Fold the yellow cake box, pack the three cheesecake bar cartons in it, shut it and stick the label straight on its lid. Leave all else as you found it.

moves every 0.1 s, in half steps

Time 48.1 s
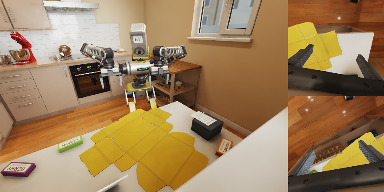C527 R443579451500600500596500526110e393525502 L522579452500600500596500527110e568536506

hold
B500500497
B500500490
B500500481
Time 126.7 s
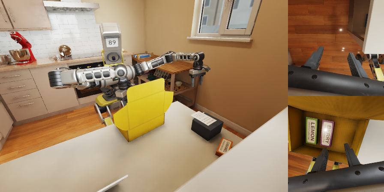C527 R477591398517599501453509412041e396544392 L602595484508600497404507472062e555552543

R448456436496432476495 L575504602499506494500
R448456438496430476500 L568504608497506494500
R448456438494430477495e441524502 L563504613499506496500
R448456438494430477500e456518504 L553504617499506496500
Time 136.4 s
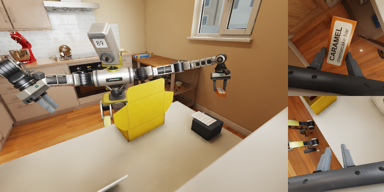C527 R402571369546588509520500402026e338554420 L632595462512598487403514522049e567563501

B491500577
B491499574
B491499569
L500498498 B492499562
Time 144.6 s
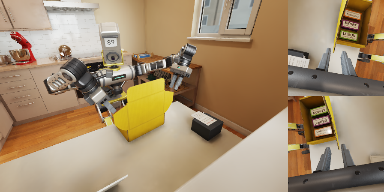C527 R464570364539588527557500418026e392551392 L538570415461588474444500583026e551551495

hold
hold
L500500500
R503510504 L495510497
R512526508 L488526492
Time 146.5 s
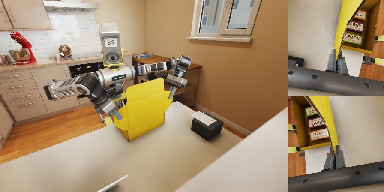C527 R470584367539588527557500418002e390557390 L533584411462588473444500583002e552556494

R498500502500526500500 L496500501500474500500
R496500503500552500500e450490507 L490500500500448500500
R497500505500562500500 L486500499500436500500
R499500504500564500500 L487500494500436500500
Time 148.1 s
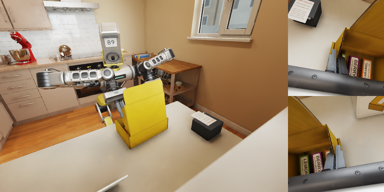C527 R473586373535576446416501446002e382545395 L520586405538576448420499441002e542537491

R494514499477502484500 L492516501477498484500
R494518499475500484500 L492518501476500482500
R492520499474500482500 L494520499474500480500
R492522501473500483500 L494520499474500480500e493504485
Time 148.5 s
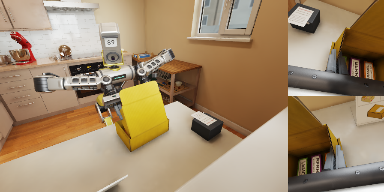C527 R471590373543562434416502446002e377550394 L518590405546562436419499441002e542538490

R492522499473500483500 L494522499474500480500e490508477
R494522499474500482500 L494522499474500482514e489512473
R496514499484500489500 L496514499484500489500
R500506500
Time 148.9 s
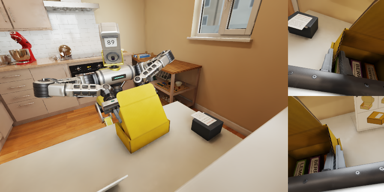C527 R470594373550544425416502445002e375555393 L517594405552544427419498441016e540540486

hold
L497496507
L481470530
L469444552499500504500
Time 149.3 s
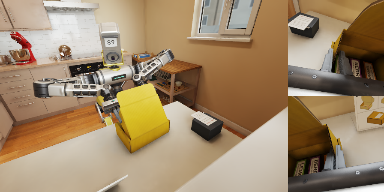C527 R470594373550544425416502445002e375555393 L514589409552544427419498442016e540538487

L477444551496502525500
L494460538495504550504e550504587
L510472525493508572500e568534610
L518476519493510585500e570560622
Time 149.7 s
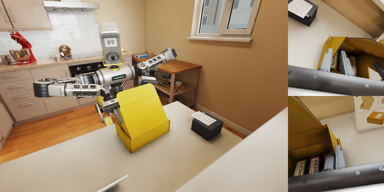C527 R470594373550544425416502445002e375555393 L513581417528557423425463445020e549539504

L524478518492510591500e558572622
L523474516490510591504
L521470517490510591500
L521468515492510591500
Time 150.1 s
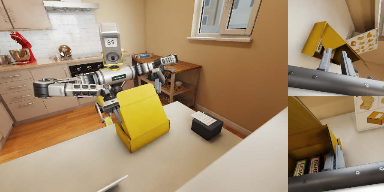C527 R470594373550544425416502445002e375556393 L518576420482556419462420454024e559554527

L516466507496510590500
L508466501502508589500
L496470491516508589500
L485474482528510587503
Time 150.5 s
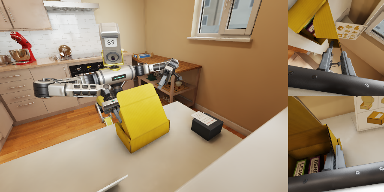C527 R470594373550544425416502445002e375556393 L519569420447536423516416449025e561565532

L477476476533512585500
L477476474532510580500
L485484482519506549500
hold
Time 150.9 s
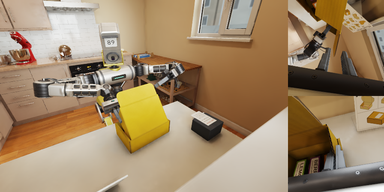C527 R470594373550544425416502445002e375555393 L516565415430522432545440434027e561569523

L500498500500500502500
L500500500
L498502498500500500497
L485506486
L473510472
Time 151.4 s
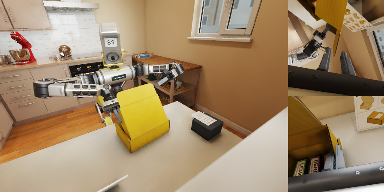C527 R470594373550544425416502445002e375556393 L515565414429521432546441434024e561570521

L466510467
L468510469500500500500
L480506481
L493504493
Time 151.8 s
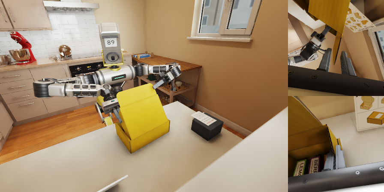C527 R470594373550544425416502445002e375555393 L508567409429521433546441433024e561569515

hold
L500500500500500500476
hold
hold
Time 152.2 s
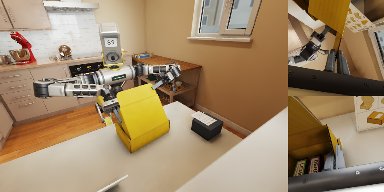C527 R470594373550544425416502445002e375556393 L508567408429521433546441434006e561569515

hold
hold
hold
R500500498500502500514
hold
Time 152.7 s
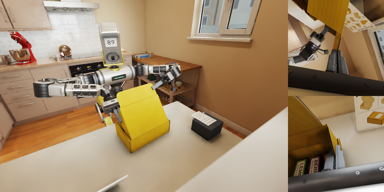C527 R470594373550544425416502446011e375556393 L508567408429521432546441434002e561569515

R502500500500500500500
hold
R489482516
R469452542e472474515
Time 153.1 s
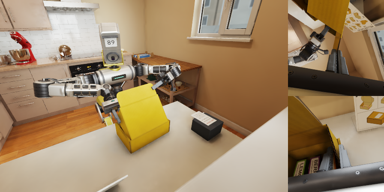C527 R470594373550544425416502446016e375555393 L508567408429521432546441434002e561569515

R460436548504492509507e452468525
R464442527508478525500e439474533
R472456503513464540511
R478460488517454548500
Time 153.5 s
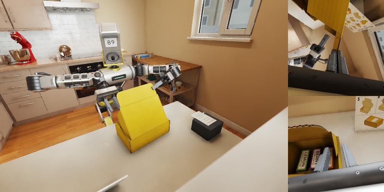C527 R462582380551553432423494437032e363550400 L508567408429521432546441434002e561569515

R478460481519450551509 L497506505490502492500
R476460480520448553500 L490516512468502477500
R474460482520446555509 L487526519451502466500
R473460483520446555500 L487528519447502463500
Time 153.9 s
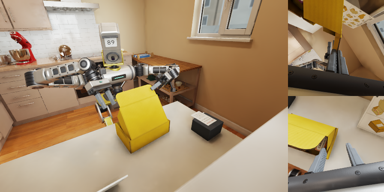C527 R457572376543583464461481410050e363545401 L507570411432516429536423448002e561574519

R479470487516458542500 L489528516446500461500
R489486494507480519500 L488530514444500461500
L490530512444500461500
R500500498500500500500 L492530510444500461500
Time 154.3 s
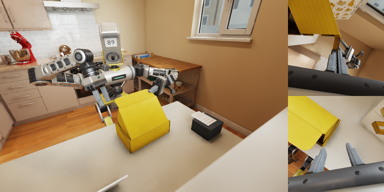C527 R454568374533592478482483403050e369542400 L504576414434505425512402483002e560586524

L495530509444500461500
L495530507444500461500
R519506515501490506505 L497530505444500461500
R556512541505472515500 L498530500444500461500
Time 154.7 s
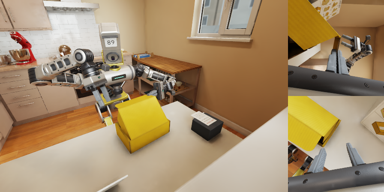C527 R455568375532592479485483403055e371541400 L503582416434493425485404523002e556602526

R584516560508460523506e596468489 L500530498444500461500
R589518567509456527500e611468495 L502530498444500461500
R587520566508456525505e616478500 L503528495444498461500
R587518566508454525500e621486507 L505526493447498463500
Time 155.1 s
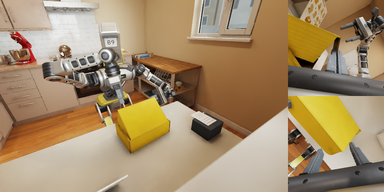C527 R473572388519598493519490402066e393535398 L504588415431482430461428557002e546618523

R587518566508454525506e627494516 L501518496463498474500
R587518566508454525500e630502526 L496508503493498495500
R577526555508460521500e615510528 L493496507523500514500
R556538543507472515500 L492488512541500527500
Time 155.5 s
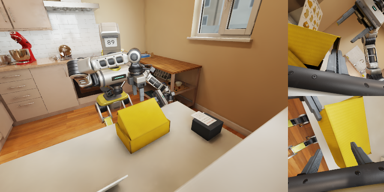C527 R490575400503600502548501412072e420535403 L503591415430480432456438565002e544621523

R533550527504484509500 L492484514551500534500
R513556514 L492484512553502535500
R503544504500498500503 L494486509541502527520
R498522498 L497494505521502513500
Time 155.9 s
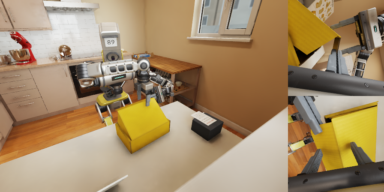C527 R496587406496600505557506418073e426540403 L502587418435489425476409534002e552609528

hold
R500502500
L515500514
L541504535
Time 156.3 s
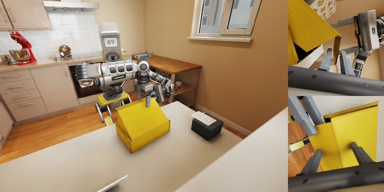C527 R496587405497600505557506418075e426540403 L503587419434490426478408532022e552608529

L555510535498502486496
L550514509489508463500
L546514482484512442496
L547514465482512434500
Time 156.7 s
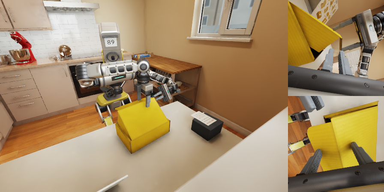C527 R496587405497600505557506418075e426540403 L514590422429501429458418540014e554605531

L547516457482512432496
L549516455482512432500
L551514454482512432500
L551514454480512431500
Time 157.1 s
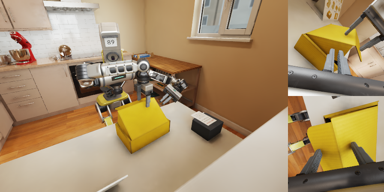C527 R496587405497600505557506418075e426540403 L524593412430528434430454555009e556599517

L550516452480512431490
L546516451482512432500
L537518436490506445500
L525522412501496469500
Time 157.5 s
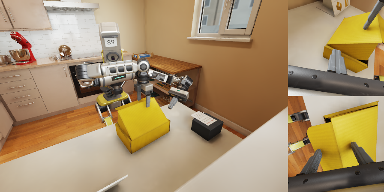C527 R496587405497600505557506418075e426540403 L534596401444550434423498564000e556593504

L512532405508490486500
L501540413509488492500
L493556436506490497500
L482580465502494500500
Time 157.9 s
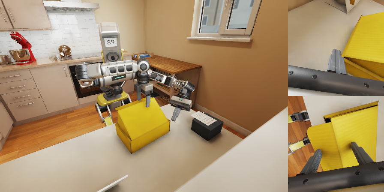C527 R496587405497600505557506418075e426540403 L534605383452557434420500559000e549590489

L480578489
L482546503
L489516508
hold
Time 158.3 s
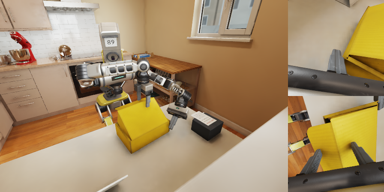C527 R496587406496600505557506418075e426540403 L531615383453557433419501558000e548596490

hold
L496504501
hold
R502502498493500493494 L496502501
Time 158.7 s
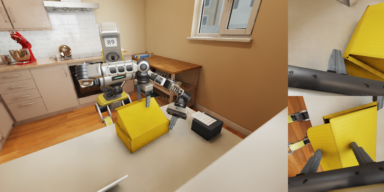C527 R496587406496600505557506418075e426540403 L531616383453557433419500558000e548596490

R502508498479498485500
R499512496470496479490
R499512496470496477500
R501512494470498477494
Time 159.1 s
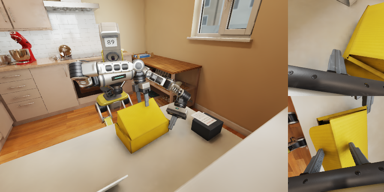C527 R496589405512598484558480421058e419537402 L531616383452557433419500558000e548596490

R505512491468500477500
R505512491468500477494
R505510491468500477500
R505512491468500477493e487482508
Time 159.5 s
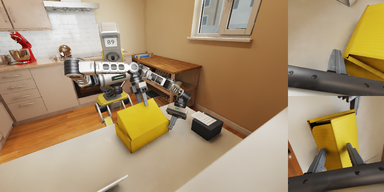C527 R497591404528588462552453429046e414534402 L531616383452557433419500558000e548596490

R505510491468500477495e492482512
R503514493470500479500e497488509
R500522498474502480500e505494505
R496528503479502485504
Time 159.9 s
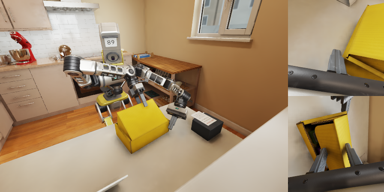C527 R497594404540574445543432440046e413531404 L531616383452557433419500558000e548596490

R493534507488500492500
R493528507495500497500
R496516503
hold
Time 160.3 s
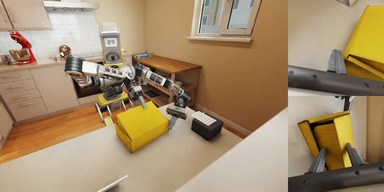C527 R496598405542570443541429443051e415532404 L531616383452557433419500558000e548596490

hold
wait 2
R498506500514502512505
R495508505530502523511
R493506505537500528500
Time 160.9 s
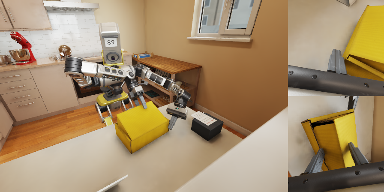C527 R495599406536579450546439436062e414533403 L531616383452557433419500558000e548596490

R492508510539500528503
R490516512540500530500
R490520512537500528500
R492530512532500523500
